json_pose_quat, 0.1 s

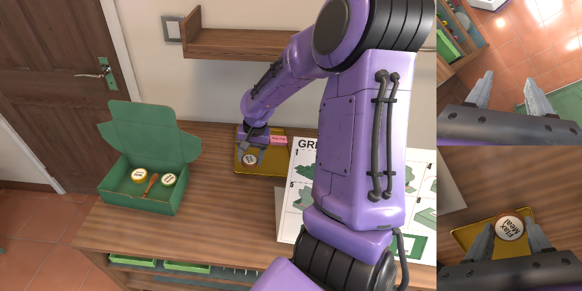R 393 -480 91, 0 0 -100, 85 53 0, 54. L 455 278 199, 0 0 -100, 0 100 0, 56. Base. Head -44 43. Camera 110 -58 607, 53 -51 -68, -69 -72 0
{"right": {"position": [0.393, -0.480, 0.091], "rotation": [0.002, 0.486, 0.874, -0.001], "gripper": 0.054}, "left": {"position": [0.455, 0.278, 0.199], "rotation": [0.001, 0.001, 1.000, -0.001], "gripper": 0.056}, "base": [0.000, 0.000, 0.000], "head": [-0.768, 0.744]}

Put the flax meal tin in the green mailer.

{"right": {"position": [0.399, -0.415, 0.101], "rotation": [0.002, 0.472, 0.882, -0.001], "gripper": 0.044}, "left": {"rotation": [0.001, 0.001, 1.000, -0.002]}}
